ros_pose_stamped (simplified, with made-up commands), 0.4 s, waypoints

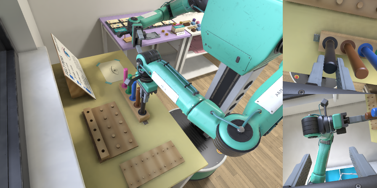R 385 -277 284, 34 94 0, 0 0 -100, 70. L 479 -78 147, -1 0 -100, -7 -100 0, 22. Base. Camera 812 344 733, -41 -55 -72, -85 53 8
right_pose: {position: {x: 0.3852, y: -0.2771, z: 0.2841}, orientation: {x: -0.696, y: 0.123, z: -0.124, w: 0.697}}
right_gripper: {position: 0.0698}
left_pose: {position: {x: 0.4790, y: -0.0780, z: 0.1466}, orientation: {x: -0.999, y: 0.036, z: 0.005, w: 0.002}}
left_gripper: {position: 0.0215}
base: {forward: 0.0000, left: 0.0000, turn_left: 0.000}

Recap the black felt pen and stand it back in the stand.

right_pose: {position: {x: 0.3854, y: -0.2772, z: 0.2840}, orientation: {x: -0.696, y: 0.123, z: -0.124, w: 0.697}}
left_pose: {position: {x: 0.4791, y: -0.0779, z: 0.1464}, orientation: {x: -0.999, y: 0.036, z: 0.004, w: 0.002}}
left_gripper: {position: 0.0355}
base: {forward: 0.0001, left: 0.0000, turn_left: 0.000}
